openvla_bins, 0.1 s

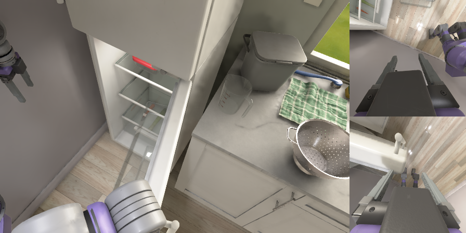R -82 271 509, -11 57 81, 1 82 -58, 80. L -509 -87 769, -10 57 82, -1 82 -57, 60. Camera 1685, 11 -57 -81

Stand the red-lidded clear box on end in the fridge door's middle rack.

128 128 128 128 128 128 255 134 126 133 133 136 130 127
